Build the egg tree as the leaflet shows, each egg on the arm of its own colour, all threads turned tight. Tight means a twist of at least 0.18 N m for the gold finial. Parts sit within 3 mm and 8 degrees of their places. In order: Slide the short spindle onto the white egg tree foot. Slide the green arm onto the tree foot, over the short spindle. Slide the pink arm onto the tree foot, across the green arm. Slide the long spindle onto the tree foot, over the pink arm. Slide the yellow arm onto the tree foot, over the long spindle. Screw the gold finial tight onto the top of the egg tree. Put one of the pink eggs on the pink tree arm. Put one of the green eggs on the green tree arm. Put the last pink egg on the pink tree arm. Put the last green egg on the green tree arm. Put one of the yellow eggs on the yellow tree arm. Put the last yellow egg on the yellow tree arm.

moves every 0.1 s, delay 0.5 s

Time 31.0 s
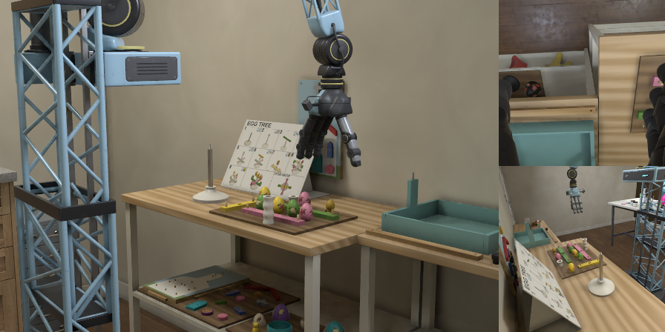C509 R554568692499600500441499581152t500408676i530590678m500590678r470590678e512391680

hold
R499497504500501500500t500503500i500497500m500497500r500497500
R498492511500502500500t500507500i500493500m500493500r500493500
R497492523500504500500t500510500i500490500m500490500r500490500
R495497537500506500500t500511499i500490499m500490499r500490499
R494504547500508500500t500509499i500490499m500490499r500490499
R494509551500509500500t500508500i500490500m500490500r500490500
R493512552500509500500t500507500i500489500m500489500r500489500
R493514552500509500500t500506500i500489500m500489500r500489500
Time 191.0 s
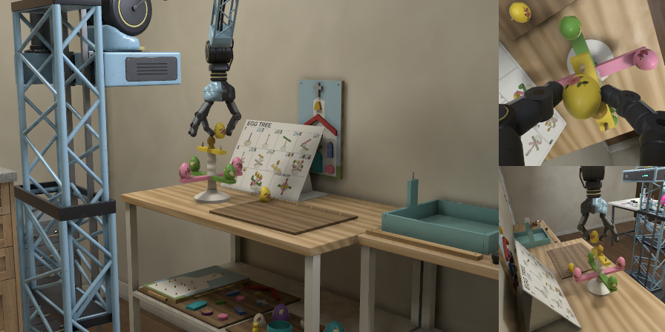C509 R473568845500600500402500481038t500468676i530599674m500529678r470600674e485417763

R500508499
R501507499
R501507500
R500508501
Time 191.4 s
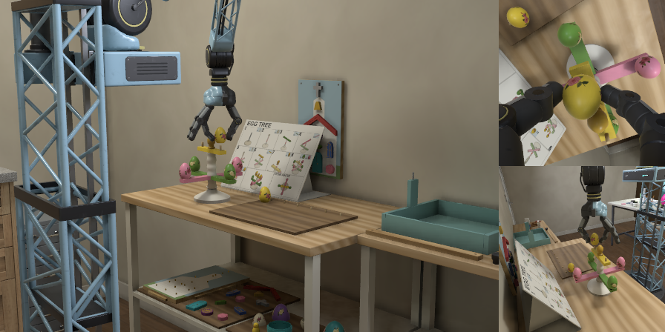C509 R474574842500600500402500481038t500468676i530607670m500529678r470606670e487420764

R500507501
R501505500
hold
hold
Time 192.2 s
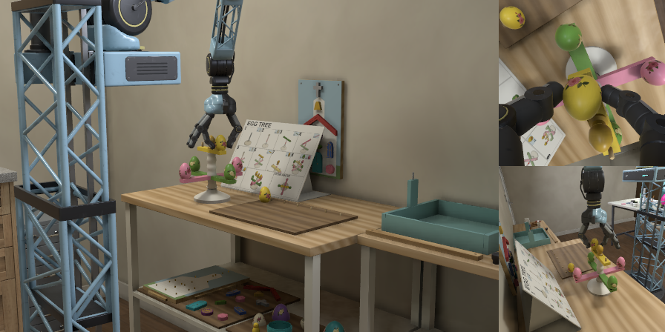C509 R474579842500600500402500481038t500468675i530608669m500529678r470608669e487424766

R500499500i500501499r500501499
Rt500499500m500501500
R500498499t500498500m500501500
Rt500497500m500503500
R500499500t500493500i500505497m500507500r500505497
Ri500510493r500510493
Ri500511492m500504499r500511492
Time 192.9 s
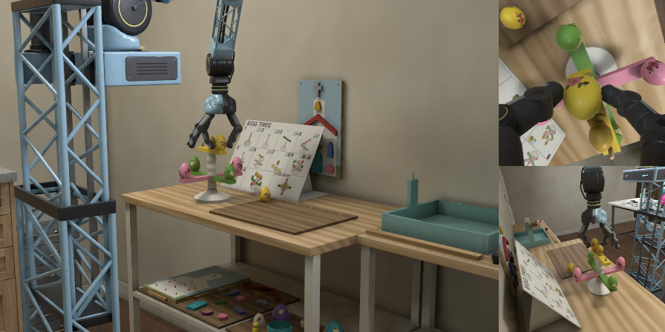C509 R474579843500600500402500481040t500468676i530607669m500531679r470607669e487423766

Ri500510492r500510492
R500498499i500507494r500507494
R500490499i500505496r500505496
R500479500
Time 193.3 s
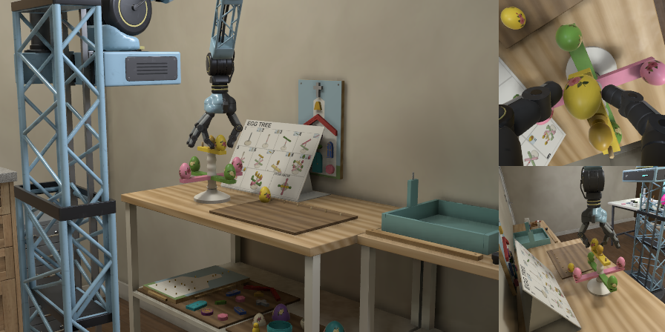C509 R474578842500600500402500481046t500465676i530609668m500534679r470609668e487423765

R501465500500501500500i500502499r500502499
R504458499500505500500
R515465496500516500500
R526478493500528501500
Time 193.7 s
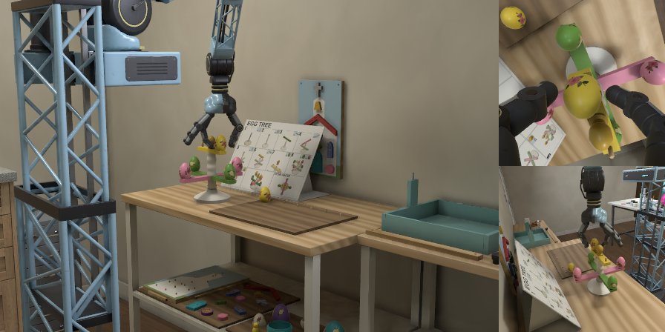C509 R474578842500600500402500481054t500460676i530621659m500538678r470621659e487423765

R533493492500534501500
R534504492500536501500
R533512492499536500500
R532518493500535500500
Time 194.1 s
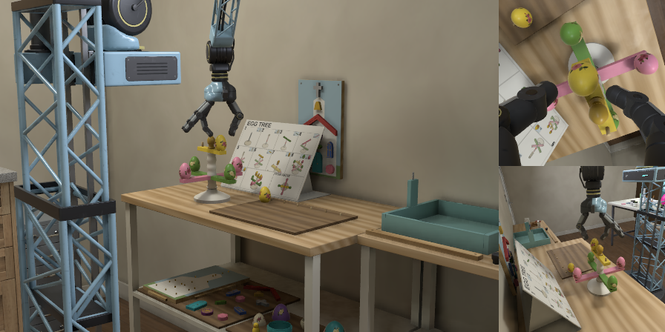C509 R475566843500600500401500484054t500460676i530625656m500538678r470625657e486414761

R533525493500535500500
R533532492500535500500
R531539493500533500500
R528545493500531499500
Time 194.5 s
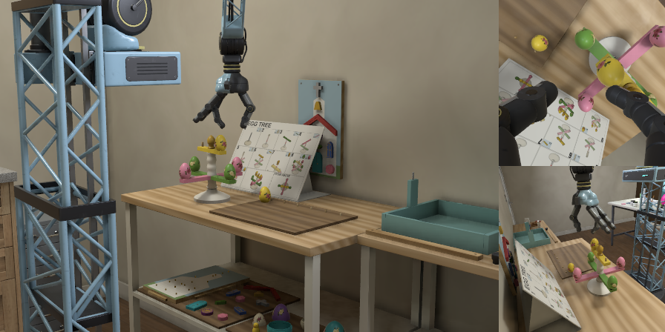C509 R487561839500600500404500528054t500460676i530625657m500538678r470625657e487410757

R524550494501526499500
R519552495501520499500
R514552497501514500500
R509550498501509500500
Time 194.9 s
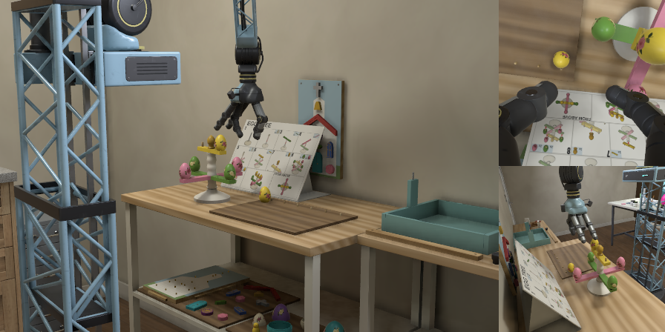C509 R500571837499600500431500572054t500460676i530625657m500538678r470625657e489416760

R505542499500505499500
R501531500
R499515500
R500505499
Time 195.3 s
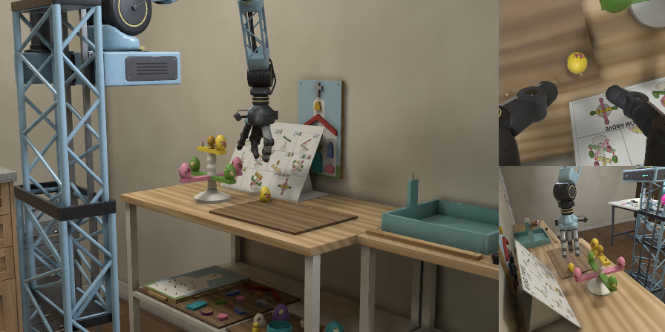C509 R511591834500600500464500593054t500460676i530625657m500538678r470625657e491430766

hold
hold
R499506499
R499514498
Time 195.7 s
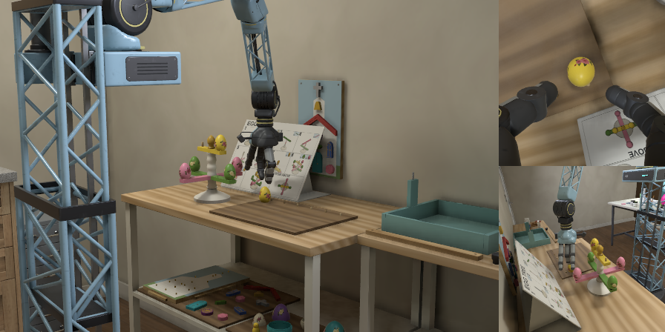C509 R513609834500600499473501596054t500460676i530625657m500538678r470625657e492445770

R499522498
R500525499
R500524500
R500519500t500501500m500499500
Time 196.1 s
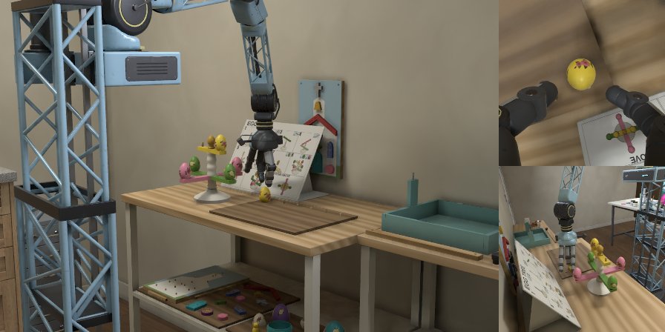C509 R513610834500600500472500596054t500460676i530625657m500538678r470625657e492446771

R500512500t500504500m500495500
R499506500
Rt500505500m500495500
Rt500504500m500495500
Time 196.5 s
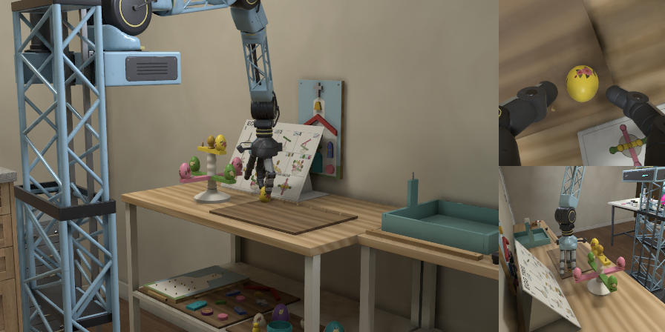C509 R513618833500600499472501596054t500460676i530625657m500538678r470625657e493452772

Rt500505500m500496500
Rt500501500m500499500
Rt500505499i500498501m500493498r500499501
Rt500509498i500495505m500485496r500495504
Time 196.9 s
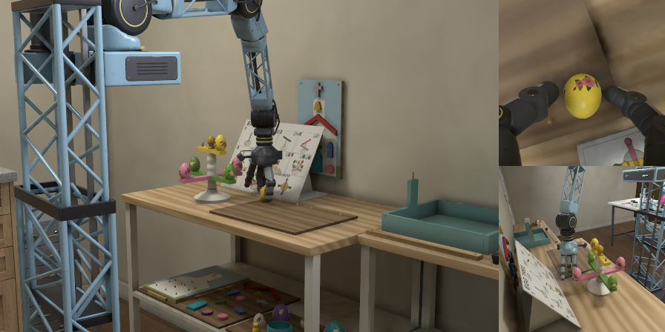C509 R513624833500600500472500596048t500463676i530625657m500534678r470625657e493458773

Rt500512497i500492506m500481495r500491508
R500498499i500492506m500484495
R500490499i500492506m500485496r500492506
R500480500t500510498i500492505m500487497r500492506
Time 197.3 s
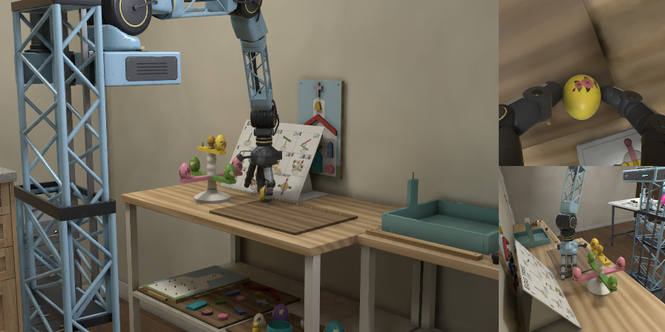C509 R513624833500600500472500596041t500466676i530625657m500531678r470625657e493457773

R498467501500501500500t500509498i500492505m500489497r500492506
R496457503500502500500t500508498i500492505r500492505
R491450505500504500500t500507498i500492505m500490497r500496503
R486449508500506501500i500492505m500491498
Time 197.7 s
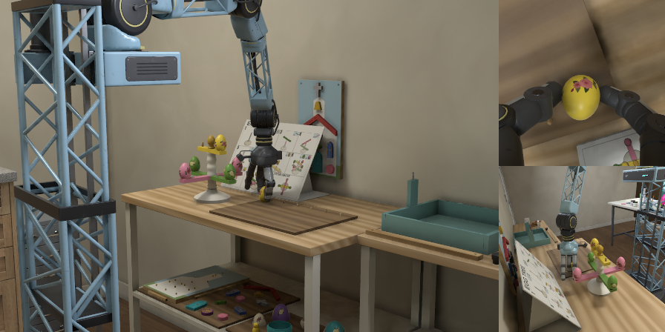C509 R513624833500600500472500596037t500468676i530616664m500528677r470617664e493457773

R482450511500507501500t500506499i500492504r500498501
R480452513500509500500i500491504m500492498r500501500
R476454515499511500500
R472456517499511501500
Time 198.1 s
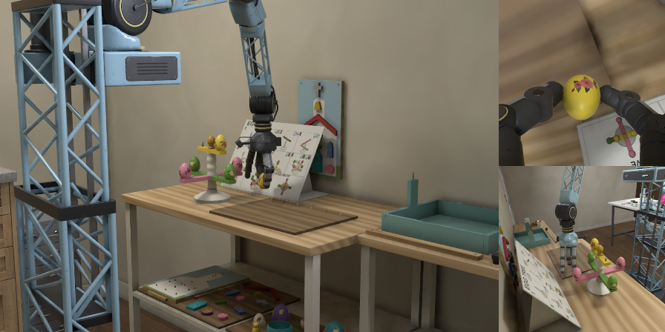C509 R512609834501600500474500597037t500468676i530607670m500528677r470607671e491446771

R470459518500512501500i500499501m500493498
R469462519500514500500t500505498i500501500
R466465520500515500500t500505499r500502498e472479504
R463467523500515501500i500502499r500503498
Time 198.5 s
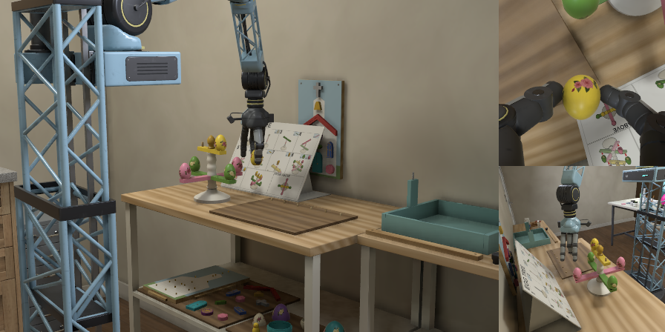C509 R504589838501600501485499599038t500468676i530597675m500529678r470604673e485429770

R461471524500516501500m500492498
R460476525499517500500
R457483526500517500500t500506498i500499500r500501499
R457492527500517500500
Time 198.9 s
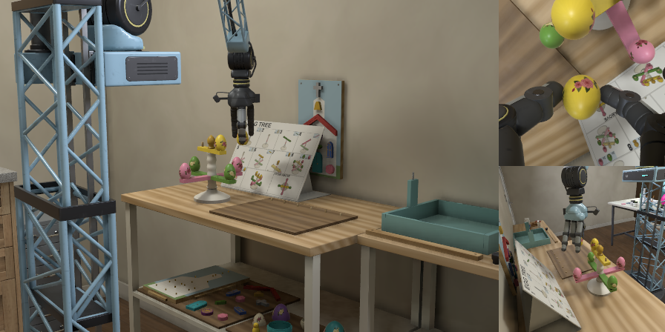C509 R492572846501600501504499600038t500468676i530596676m500529678r470607671e473416771

R462508523500516501500
R470521518500513501500
R482526511500507500500i500500501
R493523505501503500500i500499501m500491498
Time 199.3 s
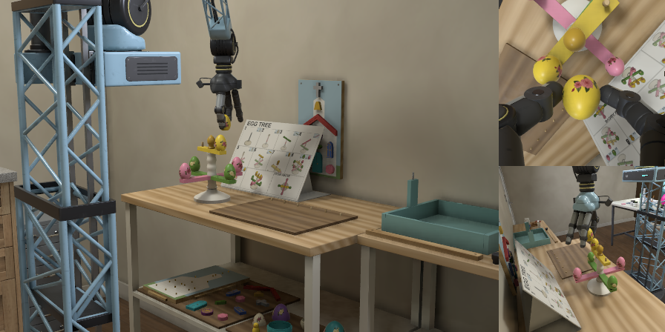C509 R475561856500600500528500596038t500468676i530597675m500529678r470609670e460410774

R499513500
R501504499t500506499
hold
hold
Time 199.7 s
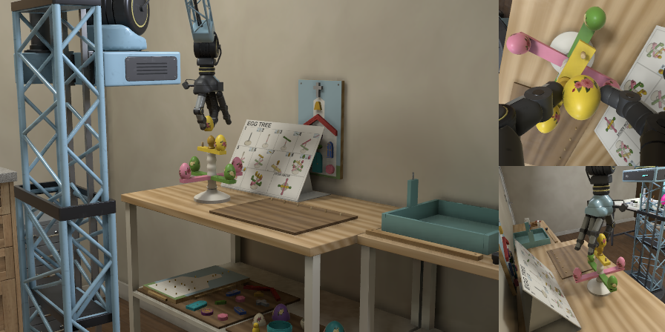C509 R460565865500600499547501588038t500468675i530596675m500529678r470604673e448415781

R494503503
R488506505
R488510504
R494511502m500492498
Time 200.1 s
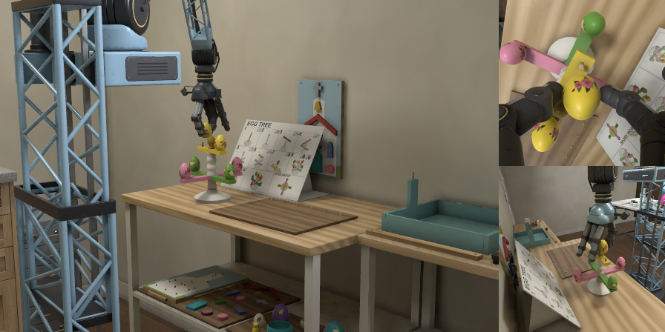C509 R460570866500600500549500587038t500468676i530595676m500529678r470603673e447419783

R499510501
R501507500i500501500
R500507499t500505498
R499507499
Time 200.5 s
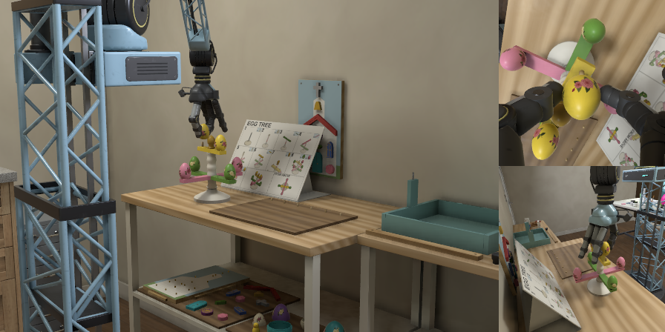C509 R456572867500600500549500587038t500468676i530595676m500529678r470603673e446420784

R499508499
R499507499
Rt500506499m500490498
Rt500507499i500499500m500489497
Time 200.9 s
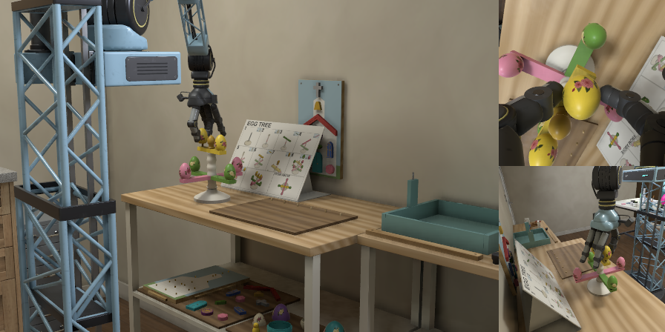C509 R456576867500600500549500587038t500468676i530596676m500529678r470603673e445424786

R500500499m500488497
hold
Rt500504499m500492498r500503498
Rt500501500m500497500r500501499
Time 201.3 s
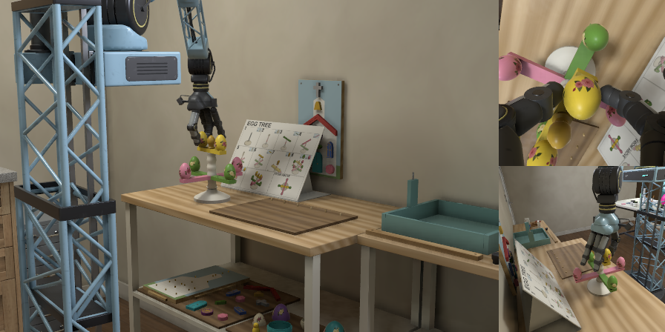C509 R455579867500600500549500587038t500468675i530596676m500529678r470603673e445426787

R500499500t500499500m500501500r500501500
hold
R500499500t500499500
Rt500499500m500501500r500501499
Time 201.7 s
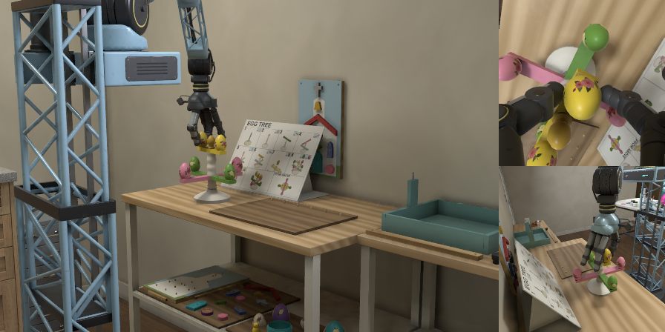C509 R455579867500600500549500587037t500469675i530595676m500530678r470603673e445426787

R500498499t500496500i500504498m500503500r500502499
Rt500492500i500512494m500507500r500509494
R500499500t500493500i500520489r500514490
Ri500519488m500504500r500513490
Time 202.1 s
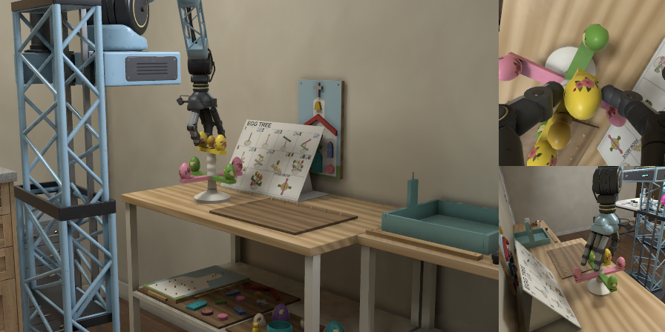C509 R455579867500600500549500587041t500468676i530595676m500531678r470603674e445426787

Ri500515489r500510493
R500498500i500511491
R500492499r500505496
R500483499i500505496r500507493
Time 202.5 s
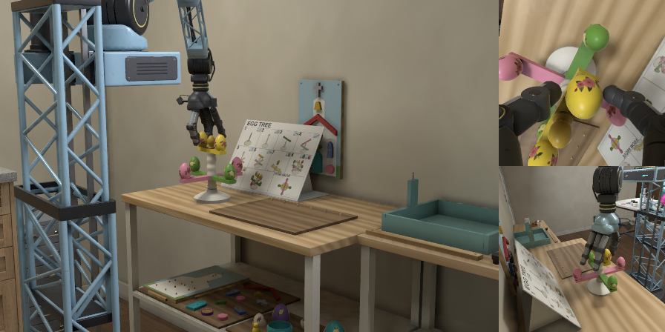C509 R455578867500600500549500587049t500463676i530602673m500536678r470608670e445425787

R500472498
R499465494t500498500m500502500r500504496
R497462484t500495500m500505500
R494462474499500500500t500491500m500508500
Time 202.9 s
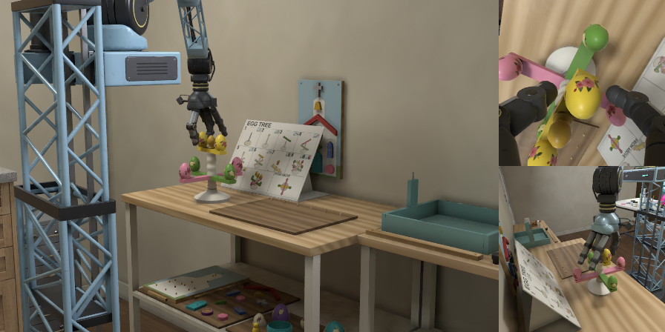C509 R455577867500600500549500587055t500460676i530622659m500538678r470618663e445425786

R492463468t500489500m500511500
R491465466t500488500m500512500
R491467464t500487500m500512500r500505496
R491469463t500487500m500512500
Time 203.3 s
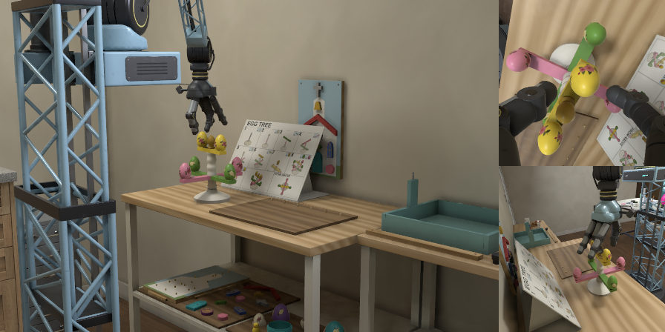C509 R455566866500600501549499587056t500459676i530625657m500539678r470620661e444417783

R491474463m500508500
R491481466
R494492476
R496501485t500499500
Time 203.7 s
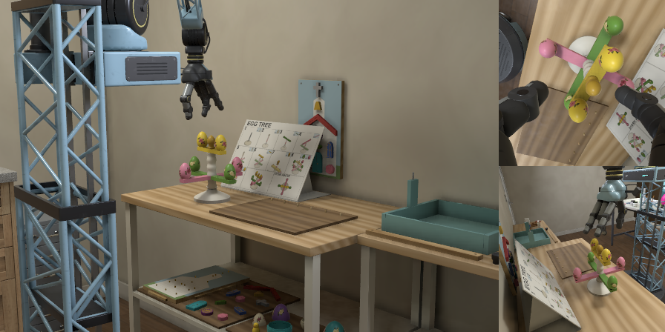C509 R452551853500600501548499587079t500448676i530625657m500551678r470620661e442400773

R498505493
hold
hold
hold
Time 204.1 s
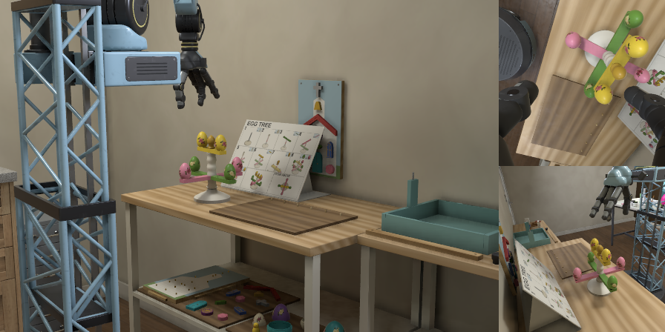C509 R448541838500600501548499587099t500438676i530625657m500560678r470625657e439386762

hold
hold
hold
hold
